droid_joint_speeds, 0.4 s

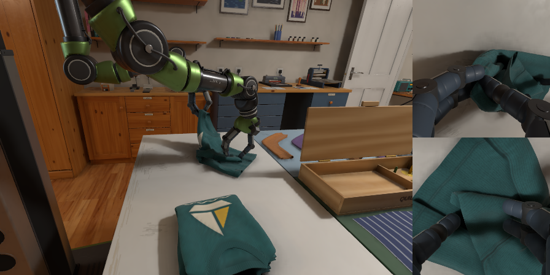R joints -18 29 50 -8 -60 -158, 591 -49 34, -34 1 -94, -94 1 34, 45, tips 0 -31 145, 12 30 146, -12 31 147. L joints -1 -4 108 34 -64 136, 519 138 141, 15 -13 -98, 74 -64 20, 0, tips 0 5 142, 12 -5 144, -12 -12 146. Torso joints 738. Base. Camera 283 -655 362, 29 88 -37, 95 -30 3

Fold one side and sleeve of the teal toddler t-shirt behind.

[-0.01, -0.04, 0.05, 0.00, -0.01, 0.01, 0.74, 0.000, 0.014, 0.002, 0.000, -0.013, 0.002, 0.000, -0.013, 0.002, 0.00, 0.00, 0.00, 0.00, 0.00, 0.00, 1.00, 0.000, 0.000, 0.000, 0.000, 0.000, 0.000, 0.000, 0.000, 0.000, 0.000, 0.000, 0.000, 0.000]
